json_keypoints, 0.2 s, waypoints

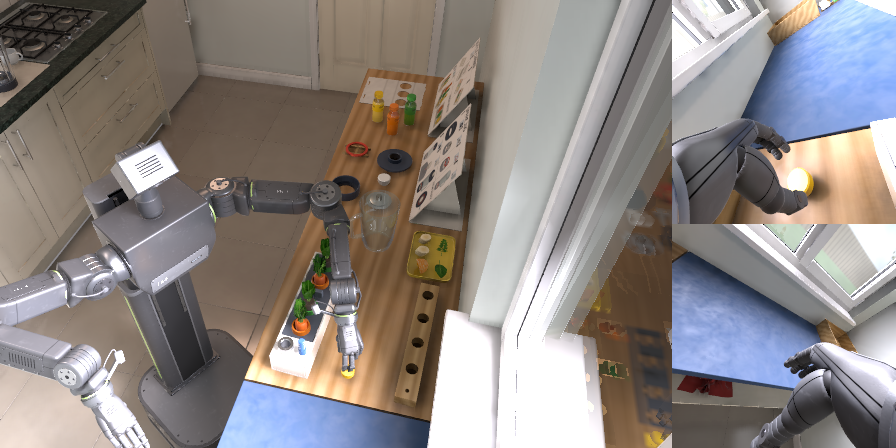R 468 -362 1111, 0 0 -100, 100 0 0, 81, tips 13 -10 103, 18 89 104, 3 90 105, -11 90 102, -24 88 86. L 605 171 930, -5 -8 -100, -87 49 1, 47, tips 12 -9 104, 20 -69 105, 5 -69 105, -8 -34 55, -18 -33 50. Base. Camera 1167 -435 2306, -49 50 -71, 72 69 0
{"right": {"points": [468.5, -361.9, 1231.5, 417.9, -361.8, 1111.6, 518.5, -361.8, 1111.4], "thumb": [12.6, -10.4, 103.3], "index": [17.7, 89.0, 104.3], "middle": [3.3, 89.6, 105.3], "ring": [-10.5, 89.9, 102.2], "little": [-23.7, 87.8, 85.8]}, "left": {"points": [611.1, 180.5, 1049.2, 575.7, 187.5, 929.9, 634.3, 154.5, 929.6], "thumb": [12.3, -9.5, 104.5], "index": [20.4, -69.2, 105.4], "middle": [5.3, -69.3, 105.0], "ring": [-8.4, -34.0, 55.4], "little": [-18.0, -33.0, 50.1]}, "base": [0.0, 0.0, 0.000]}

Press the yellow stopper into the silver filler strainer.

{"right": {"points": [468.3, -361.6, 1231.6, 417.8, -361.7, 1111.7, 518.4, -361.7, 1111.5]}, "left": {"points": [618.5, 177.6, 1037.9, 589.0, 193.5, 917.9, 647.7, 160.4, 918.0], "thumb": [12.3, -9.2, 104.5], "index": [20.4, -69.4, 105.4], "middle": [5.3, -69.2, 104.9], "ring": [-8.4, -34.0, 55.5], "little": [-17.4, -33.2, 49.5]}, "base": [0.0, 0.1, 0.000]}
